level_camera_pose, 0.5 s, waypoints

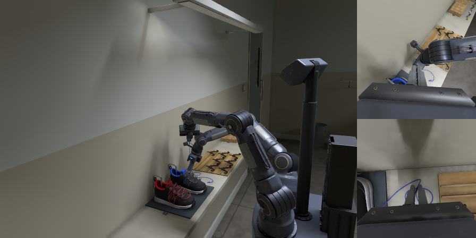R 47 675 1468, -31 94 16, 46 0 89, 8. L 43 439 1358, -1 76 64, 100 0 2, 2. Base. Camera 719, -1 23 97, 100 4 0
R512669617469594516546500589008 L511610589499576564600500502002 B500500500

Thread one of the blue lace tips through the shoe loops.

R514665617469594513547503588013 L511613591499577564600497505000
